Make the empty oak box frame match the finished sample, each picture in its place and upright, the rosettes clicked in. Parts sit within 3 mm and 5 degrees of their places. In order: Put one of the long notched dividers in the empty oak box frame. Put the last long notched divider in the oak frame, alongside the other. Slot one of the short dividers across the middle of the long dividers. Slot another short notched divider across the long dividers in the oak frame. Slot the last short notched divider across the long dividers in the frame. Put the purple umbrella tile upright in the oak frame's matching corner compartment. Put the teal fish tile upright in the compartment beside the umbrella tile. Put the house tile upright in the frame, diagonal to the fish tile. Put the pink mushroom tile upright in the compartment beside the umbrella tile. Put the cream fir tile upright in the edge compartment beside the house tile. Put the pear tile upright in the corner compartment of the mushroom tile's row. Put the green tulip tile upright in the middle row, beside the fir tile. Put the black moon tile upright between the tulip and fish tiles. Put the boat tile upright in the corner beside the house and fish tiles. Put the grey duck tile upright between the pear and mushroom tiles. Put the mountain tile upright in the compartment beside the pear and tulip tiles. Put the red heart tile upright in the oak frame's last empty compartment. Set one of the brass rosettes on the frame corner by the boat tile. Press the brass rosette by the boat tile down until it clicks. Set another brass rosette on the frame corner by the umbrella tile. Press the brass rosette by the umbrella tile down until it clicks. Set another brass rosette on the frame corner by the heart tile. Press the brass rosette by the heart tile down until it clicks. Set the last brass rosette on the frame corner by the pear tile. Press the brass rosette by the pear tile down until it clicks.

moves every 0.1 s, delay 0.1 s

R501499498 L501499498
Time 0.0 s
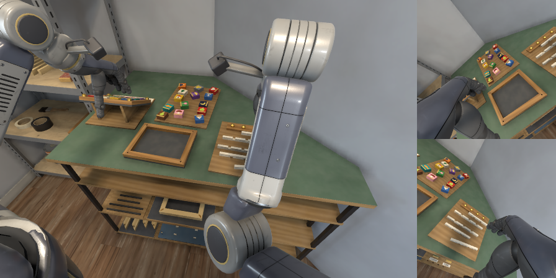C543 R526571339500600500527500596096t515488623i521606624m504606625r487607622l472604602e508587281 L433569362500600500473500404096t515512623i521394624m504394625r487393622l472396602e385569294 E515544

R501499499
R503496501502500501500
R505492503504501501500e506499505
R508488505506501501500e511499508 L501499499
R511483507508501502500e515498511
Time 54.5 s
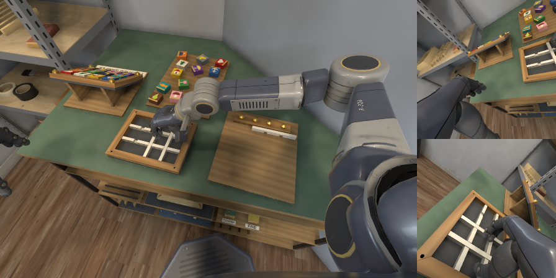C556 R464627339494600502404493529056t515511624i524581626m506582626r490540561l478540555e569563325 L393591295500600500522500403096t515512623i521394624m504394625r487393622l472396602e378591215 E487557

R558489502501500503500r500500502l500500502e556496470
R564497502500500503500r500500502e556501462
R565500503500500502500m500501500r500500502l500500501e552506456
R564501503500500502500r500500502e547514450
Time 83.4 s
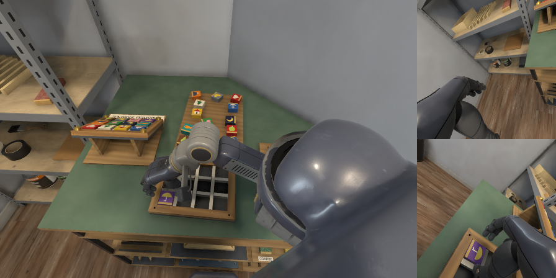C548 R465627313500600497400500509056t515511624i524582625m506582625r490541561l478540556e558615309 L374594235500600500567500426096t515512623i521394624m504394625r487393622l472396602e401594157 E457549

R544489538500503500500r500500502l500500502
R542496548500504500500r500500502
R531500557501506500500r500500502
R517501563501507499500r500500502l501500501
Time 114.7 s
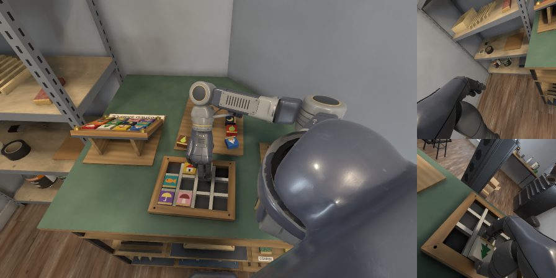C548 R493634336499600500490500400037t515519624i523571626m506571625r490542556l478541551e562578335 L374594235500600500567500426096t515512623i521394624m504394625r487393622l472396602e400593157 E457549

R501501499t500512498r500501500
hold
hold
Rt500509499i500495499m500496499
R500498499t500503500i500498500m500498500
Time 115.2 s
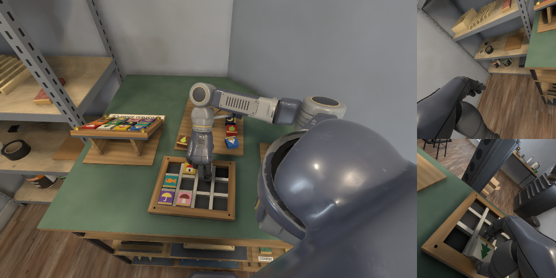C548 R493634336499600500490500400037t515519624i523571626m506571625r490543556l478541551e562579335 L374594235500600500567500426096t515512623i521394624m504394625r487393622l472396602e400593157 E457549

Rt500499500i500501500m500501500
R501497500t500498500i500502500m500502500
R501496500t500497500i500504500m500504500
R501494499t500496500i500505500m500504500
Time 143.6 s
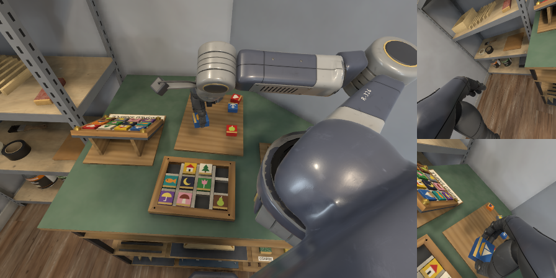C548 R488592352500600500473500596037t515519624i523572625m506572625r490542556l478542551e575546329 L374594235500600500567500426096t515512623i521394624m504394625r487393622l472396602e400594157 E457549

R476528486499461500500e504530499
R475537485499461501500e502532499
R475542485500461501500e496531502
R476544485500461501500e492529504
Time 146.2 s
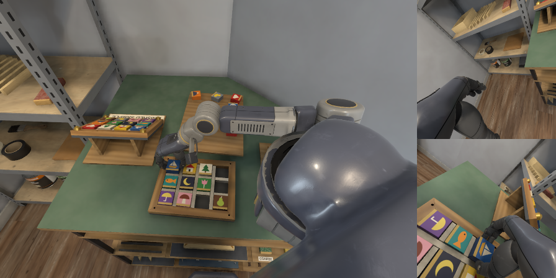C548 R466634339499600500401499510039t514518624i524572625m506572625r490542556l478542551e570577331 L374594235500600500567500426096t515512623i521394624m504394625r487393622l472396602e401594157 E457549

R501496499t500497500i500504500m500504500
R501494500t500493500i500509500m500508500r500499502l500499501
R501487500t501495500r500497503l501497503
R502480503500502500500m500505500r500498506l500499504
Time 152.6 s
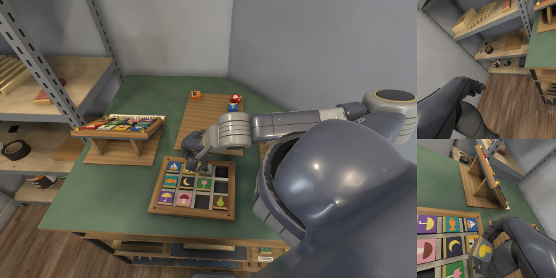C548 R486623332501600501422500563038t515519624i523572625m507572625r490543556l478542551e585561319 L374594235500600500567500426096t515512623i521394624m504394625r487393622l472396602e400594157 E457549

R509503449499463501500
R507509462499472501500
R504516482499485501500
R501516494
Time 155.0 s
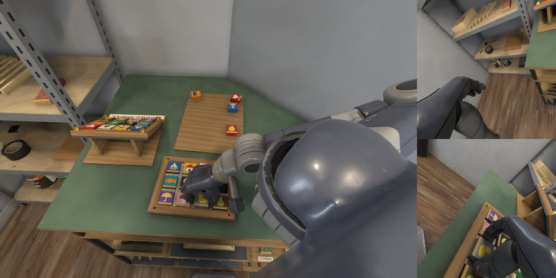C548 R490633310501600499401501510042t516517625i524574626m506574626r490543556l478542551e588553315 L374594235500600500567500426096t515512623i521394624m504394625r487393622l472396602e400594158 E457549

R500480504t499495500r500499504l500499503
R493479519500502500500t499497500r500498507l501498506e487464510
R486482537500505501500
R481489551500507501500r500500504l500500503
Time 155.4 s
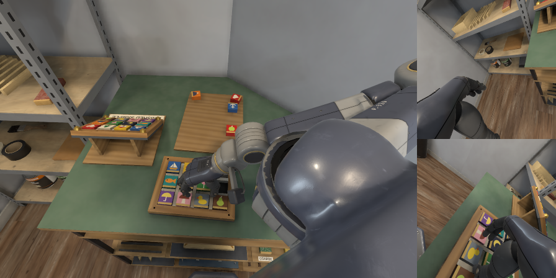C548 R489626314501600499401501511056t515511625i524582626m506583626r490541560l478540554e585542317 L374594235500600500567500426096t515512623i521394624m504394625r487393622l472396602e400594158 E457549

R480496558500508500500m500499500r500500502l500500502
R481499560500509500500r500500502l500500502e480506523
R483500561501510501500l501499502e480507521
R485499561501512501500e481508519
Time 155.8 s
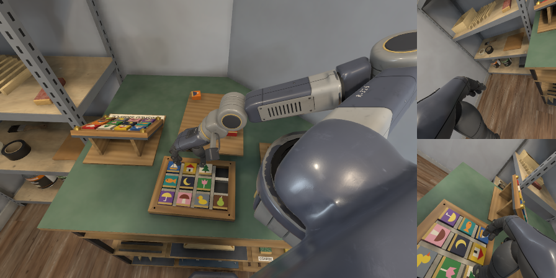C548 R480623338501600498403501523056t515511625i524582626m506582626r490541565l478540558e576540326 L374594235500600500567500426096t515512623i521394624m504394625r487393622l472396602e400594157 E457549

R486499561501513500500r500500501e479509519
R488499562501514500500e478508518
R491500563501515500500e476506517
R494500563501517500500
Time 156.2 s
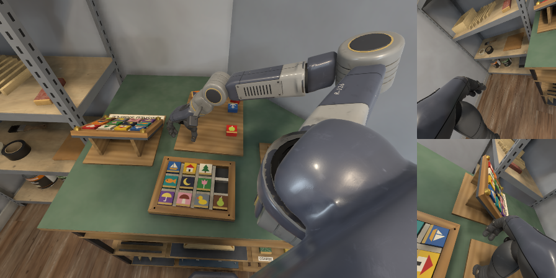C548 R474623366500600498409501541056t515511625i524582626m506582626r490541566l479539560e567544334 L374594235500600500567500426096t515512623i521394624m504394625r487393622l472396602e401594157 E457549

R497499563501520500500
R501499563502522500500
R505500563502524500500e471500513
R510500563501526499500e469500512
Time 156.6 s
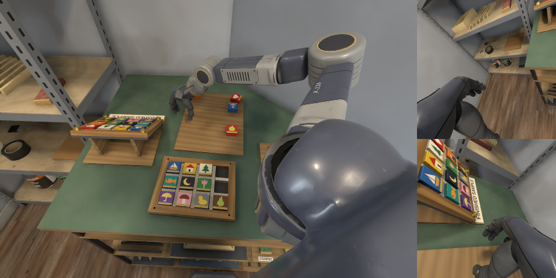C548 R472623394499600498425501566056t515511625i524582626m506582626r490541566l479539560e557547341 L374594235500600500567500426096t515512623i521394624m504394625r487393622l472396602e401594157 E457549

R514499563501528499500e467502511
R516499562502530500500
R515500560502529500500
R513505551501524499500
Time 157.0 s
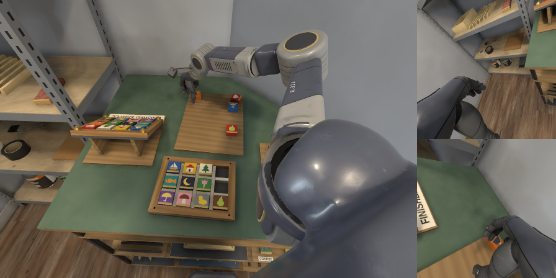C548 R477623422499600499458501591056t515511625i524582626m506582626r490541566l479539560e543548346 L374594235500600500567500426096t515512623i521394624m504394625r487393622l472396602e401594157 E457549

R511510540501519499500
R508515528502514499500
R505519514502507499500
R503517503501503499500
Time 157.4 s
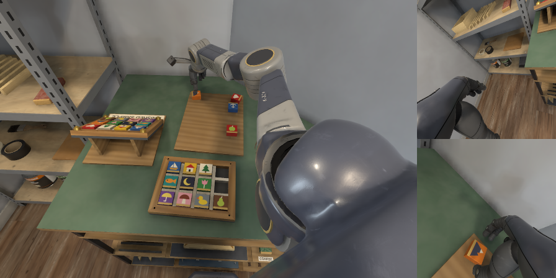C548 R481627440499600499486501599056t515511625i524582626m506582626r490541566l479539560e525558348 L374594235500600500567500426096t515512623i521394624m504394625r487393622l472396602e401594157 E457549

hold
R502501499
hold
hold
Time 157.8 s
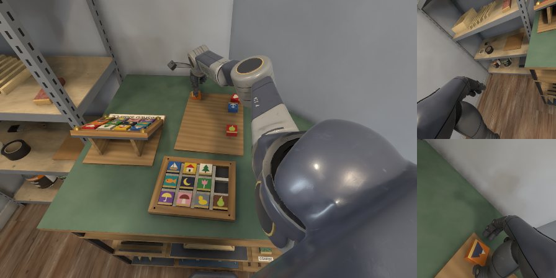C548 R482632441500600500489500599056t515511625i524582626m506582626r490541566l479539560e523562348 L375594235500600500567500426096t515512623i521394624m504394625r487393622l472396602e401594157 E457549

R501508498t500505500i500495500m500494500
R501516498
R500514498t500505500i500495500m500494500
R500507499t500504500i500495500m500494500
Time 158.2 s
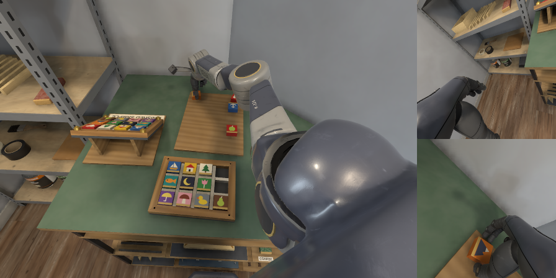C548 R482636441500600500489500599048t515515625i524578626m506577626r490541566l479539560e522564348 L374594235500600500567500426096t515512623i521394624m504394625r487393622l472396602e401594157 E457549

R501502499t500504500i500495500m500494500
Rt500504500i500494500m500494500
R501499499500501500500t500499500i500494500m500499500
Ri500494500
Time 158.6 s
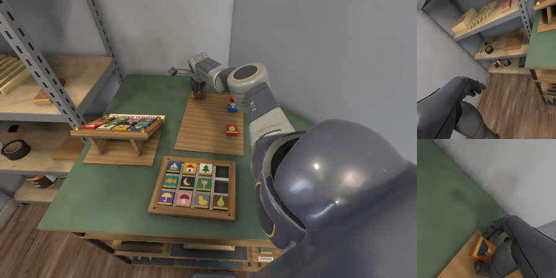C548 R482638441500600500489500599040t515517625i524572626m506572626r490541566l479539560e521566348 L374594235500600500567500426096t515512623i521394624m504394625r487393622l472396602e401594157 E457549

Rt500505499i500499499m500497498
Rt501511498i500499499m500494498r500500498l500500498
Rt501516498i499497499m500493498r500500497
Rt501514498i499495499l501500497
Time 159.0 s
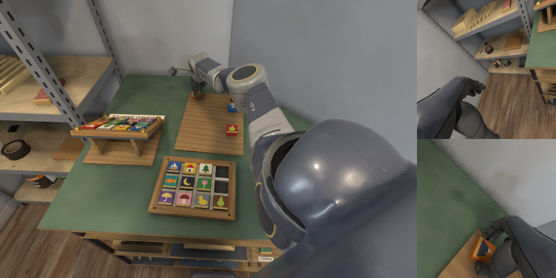C548 R482638441500600500490500599038t515518624i524571625m506571625r490541565l479539559e520566348 L374594235500600500567500426096t515512623i521394624m504394625r487393622l472396602e401594157 E457549

R501498498t500512498i499494499r500500497
R501497498r500500497l501501497
R501488499e501489500
R501477497m500493498r500500497l500500498e508481501
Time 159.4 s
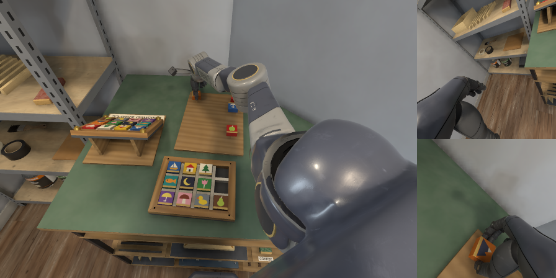C548 R482637441500600500490500599038t515518624i523571625m506571625r490541561l479540555e521566348 L374594235500600500567500426096t515512623i521394624m504394625r487393622l472396602e401594157 E457549

R503471487500497500500l500500498e526473502
R505470477500495500500r500501497l500500498e535466500
R508474469500494500500
R509486459500493500500r500501498l500501498
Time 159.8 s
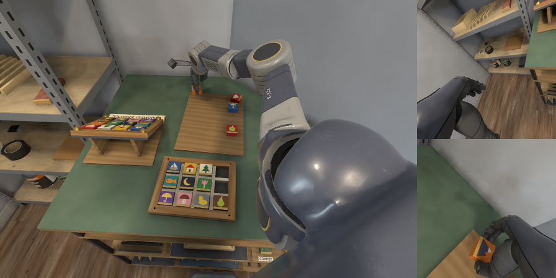C548 R483625435500600500485500599037t515518624i523571625m506571625r490541558l479540553e531554348 L375594234500600500567500426096t515512623i521394624m504394625r487393622l472396602e401594157 E457549

R510496451500491500500
R511500443499490500500r499501498e544483485
R512500436499491500500e547492482
R513500433499492501500t501512498r499501499l500501500e546496479
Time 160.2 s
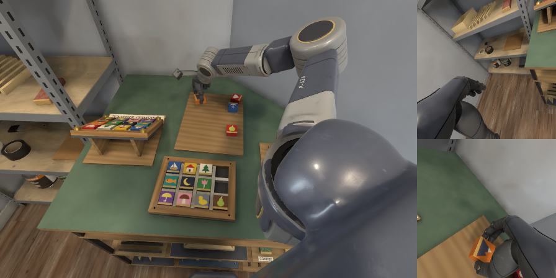C548 R487623412501600501472500596037t515518624i523571625m506571625r490542556l479541551e550542343 L374594235500600500567500426096t515512623i521394624m504394625r487393622l472396602e401594157 E457549

R513500432499494501500e542501478
R511511441499496500500e532509483
R508528455499497500500e518519492
R504535473
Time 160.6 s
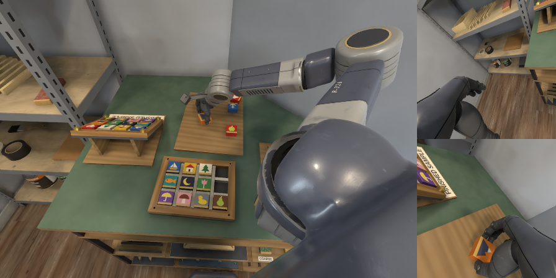C548 R492627386500600501465499594037t515518624i523571625m506571625r490542556l478542551e567542334 L374594235500600500567500426096t515512623i521394624m504394625r487393622l472396602e400594158 E457549

R501530489
R501519497
hold
R501500499
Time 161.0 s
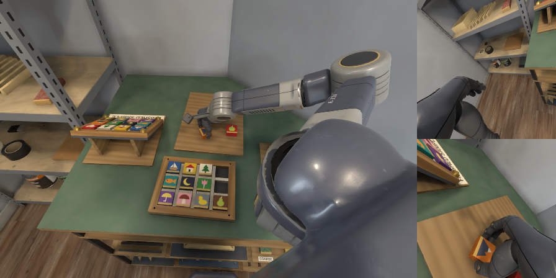C548 R493638381500600500464500593037t515518624i523571625m506570625r490542556l478542551e570551333 L374594235500600500567500426096t515512623i521394624m504394625r487393622l472396602e400594157 E457549

hold
Ri500495499r500501500
Rt500506499i500498499m500497499
R500498499t500499500i500501500m500501500r500499500
Rt500498500i500502500m500502500r500499500
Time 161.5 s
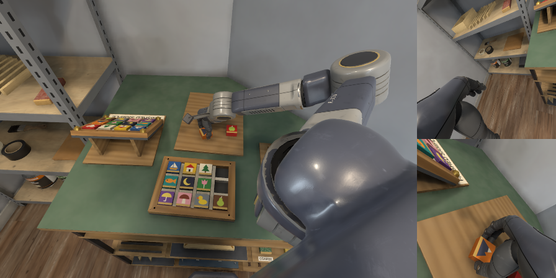C548 R493638381500600500464500593038t515518624i524571625m506571625r490543556l478542551e570552334 L374594235500600500567500426096t515512623i521394624m504394625r487393622l472396602e401594157 E457549

Rt500497500i500503500m500503500
R501492500t500497500i500504500m500504500
R501482500t500493500i500509500m500510500r500499502l500499501e500485498
R496468501500496500500t500496500l501497503e498471497
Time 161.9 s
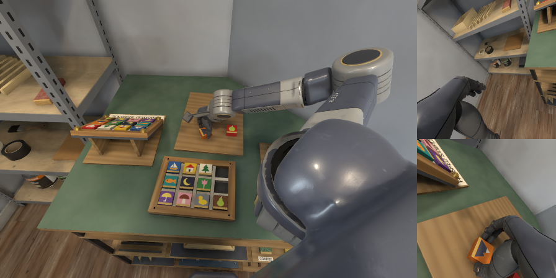C548 R493635381500600500464500593046t515514624i524575625m506575625r490542556l478542551e570550333 L374594235500600500567500426096t515512623i521394624m504394625r487393622l472396602e401594157 E457549

R489454504500489500500r500499506l501498505e496464495
R482455507500480500500r500499504l500499503e498478496
R477467510500473500500l500500502e496497502
R475475512500470500500r500500502l500500502e495511507
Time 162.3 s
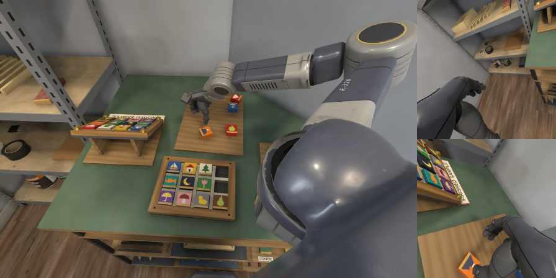C548 R487618384500600500444500583056t515511624i524582625m506583625r490540562l478539556e569539332 L374594235500600500567500426096t515512623i521394624m504394625r487393622l472396602e401594158 E457549

R478481510500469501500r500500502e497529509
R484485507500468500500r500500502e496540510
R492491503500466500500r500500502l501500502e493538509
R500498499500463500500r500500502e490534508
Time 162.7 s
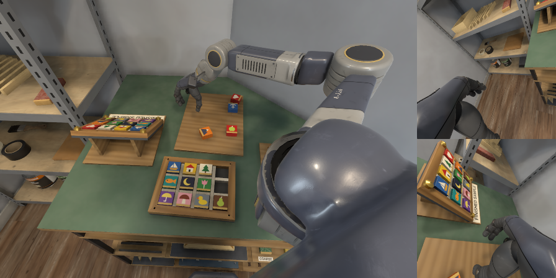C548 R478610388500600500412501548056t515511624i524582625m506583625r490540564l478539558e568549335 L374594235500600500567500426096t515512623i521394624m504394625r487393622l472396602e401594157 E457549

R511509494501460500500r500500502
R525522487501459500500l500500501e497531500
R532532484500462500500e500526497
R531537485500468501500e499524497
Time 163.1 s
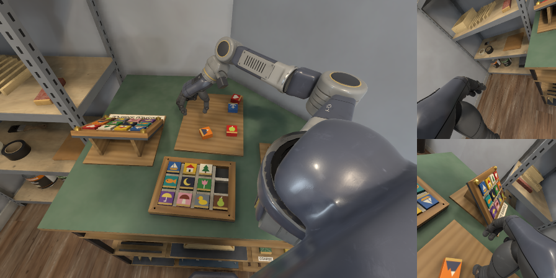C548 R485617384500600500400500491056t515511624i524582625m506583625r490540566l479539559e565564337 L374594235500600500567500426096t515512623i521394624m504394625r487393622l472396602e401594157 E457549

R523536488500477500500e497521498
R512529494500489499500e496514499
R503519498e497506500
R500508499e498501501
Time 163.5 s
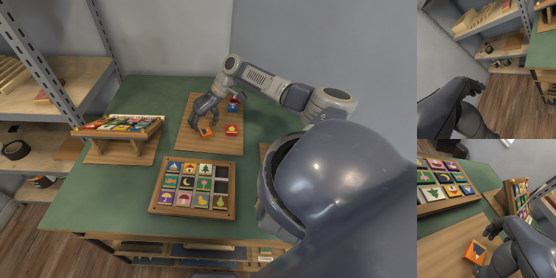C548 R493631381500600500407500464056t515511624i524582625m506583625r490540566l479539560e565573335 L374594235500600500567500426096t515512623i521394624m504394625r487393622l472396602e400594157 E457549

Re498502501
hold
hold
R501507499t500505500i500495500m500495500
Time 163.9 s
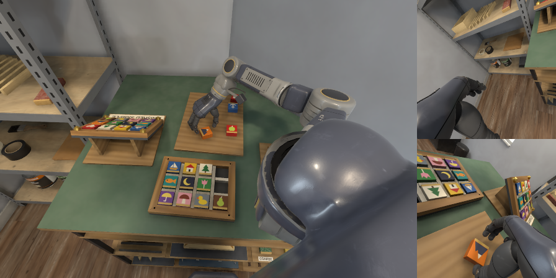C548 R493632381500600500407500464056t515511624i524582625m506583625r490540566l479539560e564574335 L374594235500600500567500426096t515512623i521394624m504394625r487393622l472396602e401594157 E457549

R501513498
R501512498t500505500i500495500m500495500
R501507498t500504500i500495500m500495500
Rt500504500i500495500m500495500
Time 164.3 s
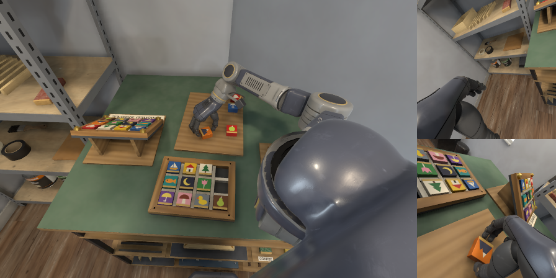C548 R493637380500600500407500464046t515516624i524577625m506577626r490540566l479539560e564576335 L374594235500600500567500426096t515512623i521394624m504394625r487393622l472396602e401594157 E457549

R501500499t500504500i500495500m500495500
Rt500504500i500495500m500494500
Rt500499500i500501500m500494500
Rt500503499i500499499m500499499
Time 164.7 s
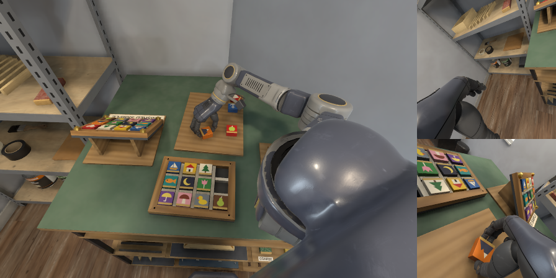C548 R493637380500600500407500464039t515518625i524572625m506572626r490540566l479539560e564577335 L374594235500600500567500426096t515512623i521394624m504394625r487393622l472396602e401594157 E457549

Rt500509499i499497500m500498499r500500498l500500498
Rt501514498i499495499m500497498r500500497l501500497
Rm500495498
Ri500493499m500493498r500500497l501501497
R500498499t500512498r500500497
